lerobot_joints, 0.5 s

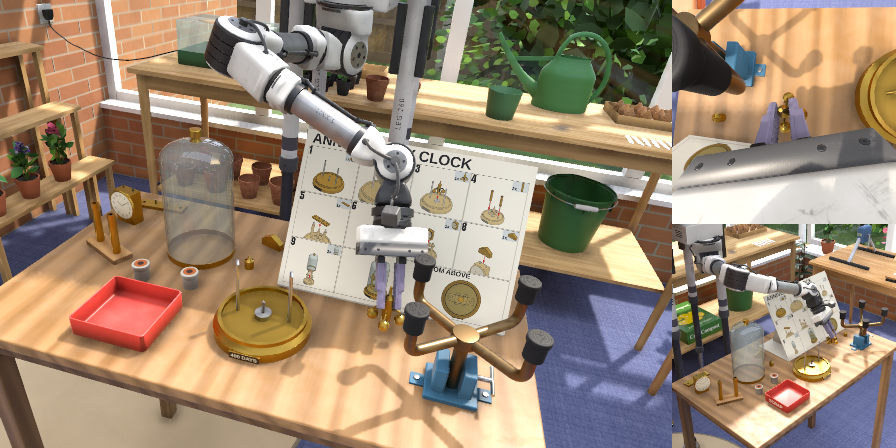R joints 25 98 -110 107 57 -57 -100, 791 241 77, 53 16 -83, 29 -96 0, 15. Torso joints 652. Base. Camera 1423 264 567, -85 -17 -50, -24 97 9
{"j1.pos": 24.7, "j2.pos": 98.3, "j3.pos": -110.0, "j4.pos": 106.6, "j5.pos": 56.5, "j6.pos": -57.4, "j7.pos": -100.3, "grip.pos": 14, "t1.pos": 652.4, "forward.pos": 0.0, "left.pos": 0.0, "turn_left.pos": 0.0}

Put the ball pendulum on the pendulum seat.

{"j1.pos": 36.7, "j2.pos": 104.5, "j3.pos": -106.1, "j4.pos": 115.3, "j5.pos": 66.2, "j6.pos": -67.6, "j7.pos": -88.7, "grip.pos": 0, "t1.pos": 652.2, "forward.pos": 0.0, "left.pos": 0.0, "turn_left.pos": 0.0}
